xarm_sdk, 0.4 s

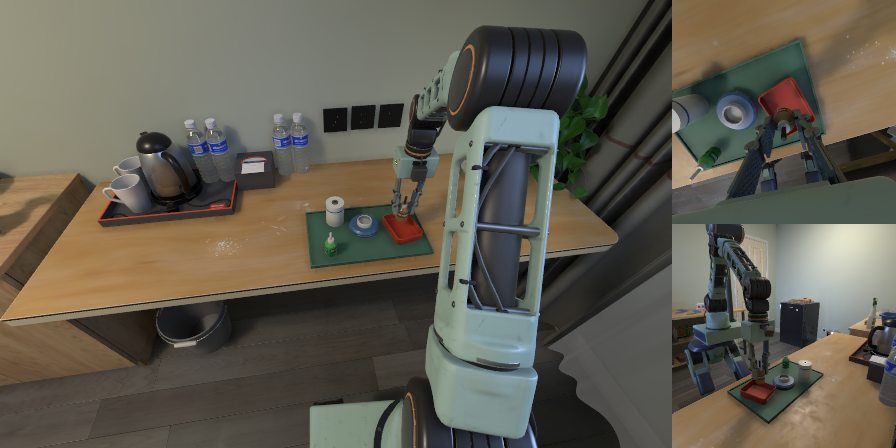R 580 -103 104, 0 1 -100, 0 -100 -1, 33. Camera 0 130 649, 69 -4 -72, -6 -100 0
arm.set_servo_cartesian([580.4, -102.6, 104.1, -179.6, 0.1, 0.1])
arm.set_gripper_position(206)

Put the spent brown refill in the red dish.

arm.set_servo_cartesian([578.7, -111.2, 98.7, -179.8, 0.1, 0.1])
arm.set_gripper_position(193)
